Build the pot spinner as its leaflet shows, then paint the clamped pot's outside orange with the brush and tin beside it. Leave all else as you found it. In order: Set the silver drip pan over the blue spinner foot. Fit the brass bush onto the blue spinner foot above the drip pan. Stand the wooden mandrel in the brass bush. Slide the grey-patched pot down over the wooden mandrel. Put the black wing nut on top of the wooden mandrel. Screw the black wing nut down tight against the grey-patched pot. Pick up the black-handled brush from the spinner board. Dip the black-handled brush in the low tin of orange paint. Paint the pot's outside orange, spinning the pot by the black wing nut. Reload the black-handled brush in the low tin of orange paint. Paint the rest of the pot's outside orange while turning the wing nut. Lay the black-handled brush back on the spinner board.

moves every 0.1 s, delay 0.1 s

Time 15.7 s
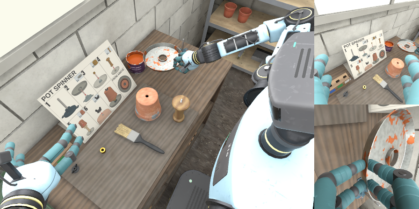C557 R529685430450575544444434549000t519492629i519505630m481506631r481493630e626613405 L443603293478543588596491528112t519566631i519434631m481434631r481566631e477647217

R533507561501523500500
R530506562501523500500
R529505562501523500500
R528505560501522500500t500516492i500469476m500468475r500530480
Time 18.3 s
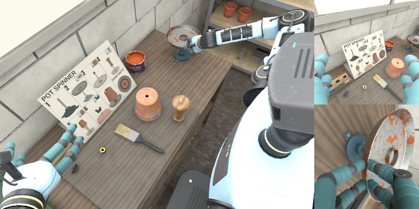C557 R549695469476573563474432569000t519492629i519505630m481506631r481493630e623616407 L443603293478543588596491528112t519566631i519434631m481434631r481566631e477647217

R502550498
R501543498
R501536497
R501526498
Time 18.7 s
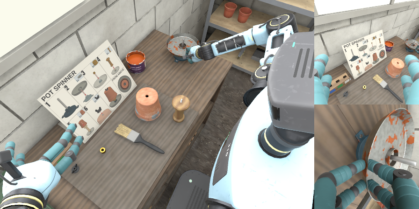C557 R549711469475573564475431568000t519492629i519505630m481506631r481493630e617623410 L443603293478543588596491528112t519566631i519434631m481434631r481566631e477647217

R501520498
R501516498
R501515498
R501514498t500515492i500469475m500467474
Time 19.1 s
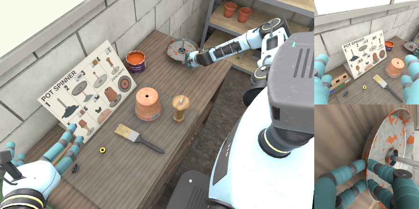C557 R549720469475573564475431568000t519492629i519505630m481506631r481493630e614627412 L443603293478543588596492528112t519566631i519434631m481434631r481566631e477647217

R500512498
R500508498
hold
R501500498
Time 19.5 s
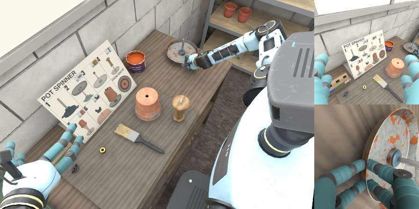C557 R549724469476572564475431568000t519492629i519505630m481506631r481493630e612630412 L443603293478543588596491528112t519566631i519434631m481434631r481566631e477647217

hold
hold
R501498498500500500500t500508497i500483490m500481489r500516492
Rt500501500i500501500m500499500r500499500
Rt500498500i500502500m500502500r500498500
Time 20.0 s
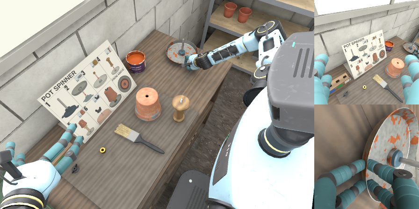C557 R549725469476572564475431568000t519492629i519505630m481506631r481492630e612630412 L443603293478543588596492528112t519566631i519434631m481434631r481566631e477647217

Rt500496500i500503500m500504500r500496500
Rt500489500i500512499m500512499r500490500
R500499499t500488502i500515500m500514499r500488501
Rt500493502i500511500m500510500r500492501
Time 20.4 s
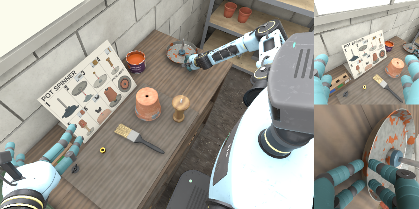C557 R549724469476573564475431568009t519486629i519511631m481512631r481487630e612630412 L443603293478543588596491528112t519566631i519434631m481434631r481566631e477647217

Ri500505500m500504500
R501494497t500494500i500507500m500506500r500493500
R503484493t500494500m500506500r500493500
R505474488
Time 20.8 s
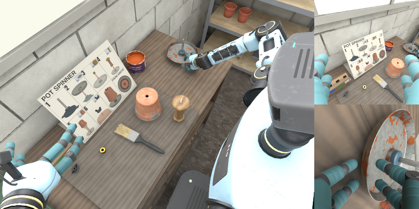C557 R549724468476572564475431568029t519478631i519522631m481522631r481479631e612630412 L443603293478543588596491528112t519566631i519434631m481434631r481566631e477647217

R506466484
R501465479499500501500
R492467473497500502500
R479470465494499503500
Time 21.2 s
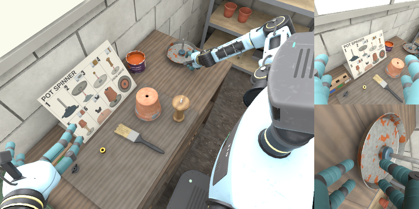C557 R550715464475573564475431568038t519473631i519527631m481527631r481473631e617623410 L443603293478543588596492528112t519566631i519434631m481434631r481566631e477647217

R468473457492498504500
R461474452491498505500
R457475448490497506500
R456475447489497506500
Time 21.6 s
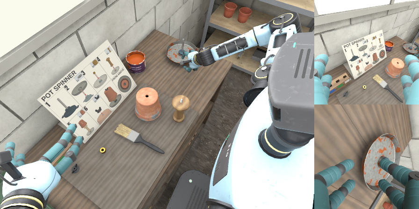C557 R542706451472576558477435573038t519473631i519527631m481527631r481473631e619620410 L443603293478543588596491528112t519566631i519434631m481434631r481566631e477647217

R456475447489497506500
R455475447489498506500
R455475447489498505500
R455475447489497505500
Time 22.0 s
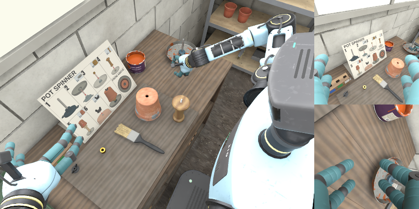C557 R527698434465580548478443579038t519473631i519527631m481527631r481473631e616622411 L443603293478543588596491528112t519566631i519434631m481434631r481566631e477647217

R456475448489497506500e471513509
R457476448490497506500
R457476448490498506500
R456479447490497506500
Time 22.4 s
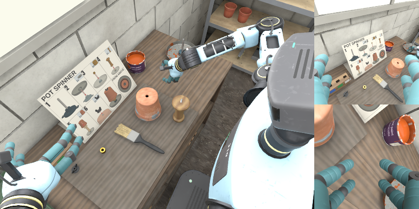C557 R512690416459583537479452585038t519473631i519527631m481527631r481473631e607627414 L443603293478543588596491528112t519566631i519434631m481434631r481566631e477647217

R455481447489497506500
R455487446489497506500
R455492446489497506500
R455498446489498506500e449518494
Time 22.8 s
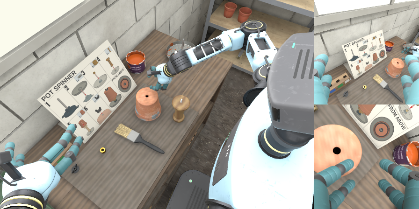C557 R497684399453584526480461590038t519473631i519527631m481527631r481473631e593632415 L443603293478543588596491528112t519566631i519434631m481434631r481566631e477647217

R455503446489497507500e450518490
R455509446489497507500e452519487
R456516447489497507500e455522483
R457521447489497506500e456524479
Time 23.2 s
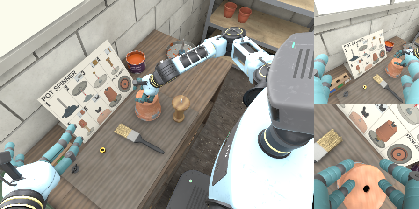C557 R481684381447584514479471593038t519473631i519527631m481527631r481473631e576638413 L443603292478543588596491528112t519566631i519434631m481434631r481566631e477647217

R458524448490498506500e459524476
R458527449490498506500e462525473
R459528449490498507500e464524470
R459528450489497507500
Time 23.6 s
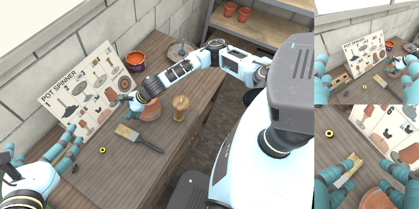C557 R466691363442581503478481596038t519473631i519527631m481527631r481473631e562646405 L443603292478543588596491528112t519566631i519434631m481434631r481566631e477647217

R459528450489497507500
R459529451490497506500
R459528451490498507500
R464525456491498506500e474515460
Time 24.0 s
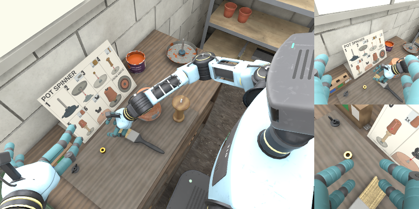C557 R452701346437577491476492597038t519473631i519527631m481527631r481473631e550654393 L443603292478543588596491528112t519566631i519434631m481434631r481566631e477647217

R472520465493498505500e480510467
R482514477495499504500e486505477
R491507489
hold
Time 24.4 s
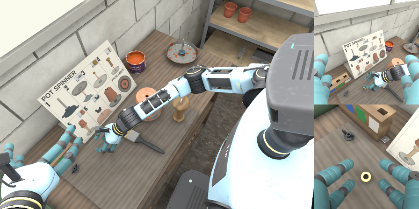C557 R441708332434573484475499597038t519473631i519527631m481527631r481473631e543658381 L442603292478543588596491528112t519566631i519434631m481434631r481566631e477647217

hold
hold
hold
hold
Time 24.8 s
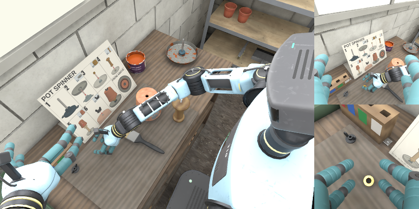C557 R440709332433572483475500597038t519473631i519527631m481527631r481473631e542658380 L443603292478543588596491528112t519566631i519434631m481434631r481566631e477647217

hold
R502500501
R503500502
hold
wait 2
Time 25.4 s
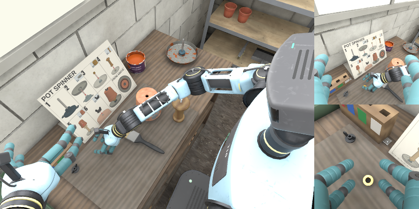C557 R440709332433572483475500597038t519473631i519527631m481527631r481473631e543658381 L443603292478543588596491528112t519566631i519434631m481434631r481566631e477647217

R500506502
R499513503500499500500
R498519503
R497520502
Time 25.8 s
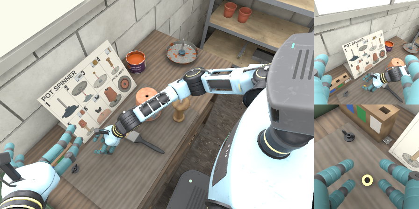C557 R440711332433572482474500597038t519473631i519527631m481527631r481473631e543659380 L443603292478543588596491528112t519566631i519434631m481434631r481566631e477647217

R497520501
R496518499
R497517499
R498515499
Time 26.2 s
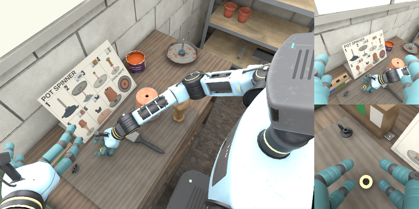C557 R438718333433572482474500597038t519473631i519527631m481527631r481473631e542660377 L443603292478543588596491528112t519566631i519434631m481434631r481566631e477647217

R499510500
hold
R501501500
hold
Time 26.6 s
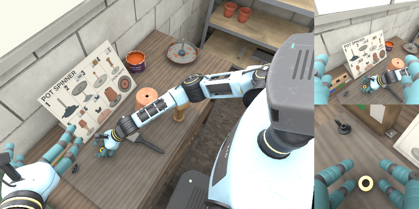C557 R437722332433572482474500597038t519473631i519527631m481527631r481473631e541661374 L443603292478543588596491528112t519566631i519434631m481434631r481566631e477647217

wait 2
Rt500511500i500489500m500488500r500511500
R501500500
Rt500502499i500496499m500496499r500504499
Rt500505498i500491497m500491497r500510497
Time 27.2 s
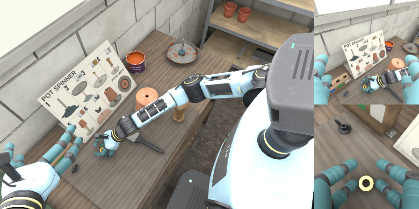C557 R437722332433572482474500597023t519481631i519520631m481520631r481480631e541662374 L443603292478543588596491528112t519566631i519434631m481434631r481566631e477647217

Rt500508497i500487495m500487495r500514495
Rt500509498i500486496m500486495r500515495
Ri500492497
Ri500497499
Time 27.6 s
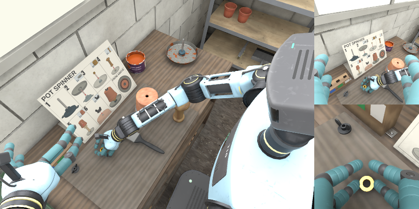C557 R437722332433572482474500597004t519488628i519509627m481518630r481483630e541662374 L443603292478543588596491528112t519566631i519434631m481434631r481566631e477647217

R502494501
R502484501
R503473503e499491512
R505466505500501500500e501489517
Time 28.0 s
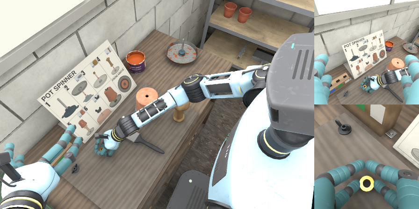C557 R437720332433572482474500597000t519490628i519506626m481518630r481483630e541661375 L443603292478543588596491528112t519566631i519434631m481434631r481566631e477647217

R511465515499504500500e507490524
R520466527499507500500e517492532
R528467540500509500500
R534469548500511500500
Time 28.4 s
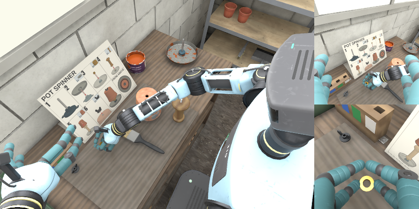C557 R440710336432572484478500597000t519490628i519506626m481518630r481483630e544658382 L443603292478543588596491528112t519566631i519434631m481434631r481566631e477647217

R537470552500512500500
R538470553500513500500e537489537
R537470553500513500500
R537470554500512500500
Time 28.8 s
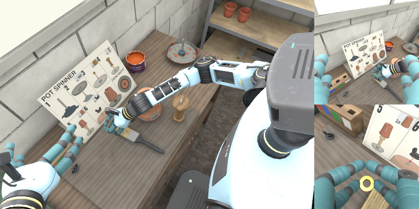C557 R451699353431572493490500600000t519490628i519506626m481518630r481483630e555656395 L443603292478543588596491528112t519566631i519434631m481434631r481566631e477647217

R537470554500512499500
R538471554500512499500e540480527
R538472554500513499500e540478524
R538475555500513500500e542477521
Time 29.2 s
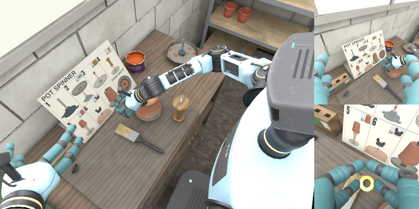C557 R463690370430572503504500600000t519490628i519506626m481518630r481483630e569651406 L443603292478543588596491528112t519566631i519434631m481434631r481566631e477647217

R539480556500514500500e544476518
R540488557500514500500
R540494558500514499500
R541499558500514499500
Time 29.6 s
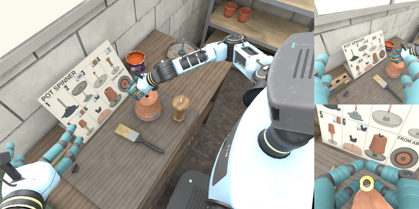C557 R475682389431571513519500598000t519490628i519506626m481518630r481483630e583643412 L443603292478543588596491528112t519566631i519434631m481434631r481566631e477647217

R541501559500514499500
R541503558500514500500
R541504558500514500500
R541504558501514500500
